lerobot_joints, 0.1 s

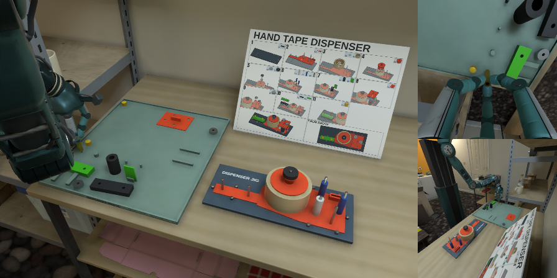R joints -49 22 84 -36 -86 -119, 425 297 67, 0 0 -100, -96 27 -1, 7, tips 0 -12 152, 11 6 152, -9 5 152. Torso joints 731. Base. Camera -103 -281 614, 73 27 -63, 33 -94 -1
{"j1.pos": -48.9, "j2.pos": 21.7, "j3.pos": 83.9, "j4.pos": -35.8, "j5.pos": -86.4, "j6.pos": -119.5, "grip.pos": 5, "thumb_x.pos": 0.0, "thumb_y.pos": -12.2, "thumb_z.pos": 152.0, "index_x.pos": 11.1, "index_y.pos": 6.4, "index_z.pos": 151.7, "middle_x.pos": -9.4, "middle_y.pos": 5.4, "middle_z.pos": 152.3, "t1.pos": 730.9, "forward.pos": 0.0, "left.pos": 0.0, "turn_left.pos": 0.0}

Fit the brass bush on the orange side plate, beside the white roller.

{"j1.pos": -48.3, "j2.pos": 21.8, "j3.pos": 90.6, "j4.pos": -35.3, "j5.pos": -92.1, "j6.pos": -123.5, "grip.pos": 0, "thumb_x.pos": 0.0, "thumb_y.pos": -1.2, "thumb_z.pos": 146.5, "index_x.pos": -1.4, "index_y.pos": -0.3, "index_z.pos": 145.2, "middle_x.pos": 4.5, "middle_y.pos": -2.9, "middle_z.pos": 144.0, "t1.pos": 730.9, "forward.pos": -0.1, "left.pos": 0.0, "turn_left.pos": 0.0}
